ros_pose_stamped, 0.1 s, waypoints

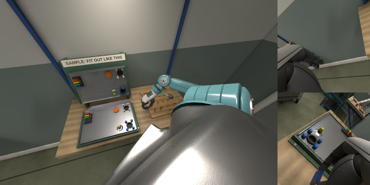R 280 -383 102, -1 -1 -100, 53 85 -1, 14, tips 15 26 124, 16 65 125, 7 45 63. L 362 302 255, 0 0 -100, -100 0 0, 96, tips 15 12 123, 21 -106 124, 4 -106 125. Base. Head -50 46. Camera 84 -62 633, 45 -53 -72, -76 -65 0
right_pose: {position: {x: 0.2803, y: -0.3834, z: 0.1018}, orientation: {x: -0.277, y: -0.961, z: 0.003, w: 0.003}}
right_gripper: {position: 0.0137}
right_thumb: {thumb_x: 0.0152, thumb_y: 0.0261, thumb_z: 0.1241}
right_index: {index_x: 0.0155, index_y: 0.0647, index_z: 0.1255}
right_middle: {middle_x: 0.0065, middle_y: 0.0449, middle_z: 0.0634}
left_pose: {position: {x: 0.3616, y: 0.3022, z: 0.2548}, orientation: {x: 0.707, y: -0.707, z: -0.001, w: 0.001}}
left_gripper: {position: 0.0960}
left_thumb: {thumb_x: 0.0152, thumb_y: 0.0120, thumb_z: 0.1231}
left_index: {index_x: 0.0212, index_y: -0.1057, index_z: 0.1242}
left_middle: {middle_x: 0.0041, middle_y: -0.1062, middle_z: 0.1253}
base: {forward: 0.0000, left: 0.0000, turn_left: 0.000}
head: {pan: -0.869, tilt: 0.804}

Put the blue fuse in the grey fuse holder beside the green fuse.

right_pose: {position: {x: 0.3161, y: -0.3416, z: 0.1018}, orientation: {x: -0.273, y: -0.962, z: 0.001, w: 0.002}}
right_gripper: {position: 0.0000}
right_thumb: {thumb_x: 0.0160, thumb_y: 0.0387, thumb_z: 0.1208}
right_index: {index_x: 0.0170, index_y: 0.0507, index_z: 0.1214}
right_middle: {middle_x: 0.0065, middle_y: 0.0449, middle_z: 0.0633}
left_pose: {position: {x: 0.3618, y: 0.3022, z: 0.2546}, orientation: {x: 0.707, y: -0.707, z: -0.001, w: 0.001}}
base: {forward: 0.0001, left: 0.0004, turn_left: 0.001}
head: {pan: -0.865, tilt: 0.804}
